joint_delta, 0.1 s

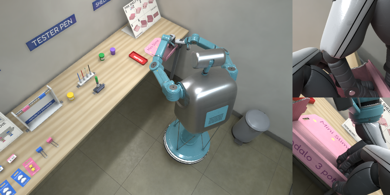R joints 89 31 -59 99 55 -69 24, 655 -71 846, 14 10 -99, 80 57 17, 11, tips 15 42 123, 21 69 125, 4 69 125. L joints 94 2 -56 57 61 -55 -5, 734 -66 846, 18 -20 -96, -64 72 -27, 60, tips 17 -2 121, 21 -77 125, 4 -77 125. Torso joints 110. Base. Camera -481 756 2143, 48 -24 -84, -37 -93 5

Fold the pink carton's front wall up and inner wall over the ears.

R469523511540459545517489t502526487i499482495m500495498 L488504498504496511498510t499510500i500500500m500500500 B500500500
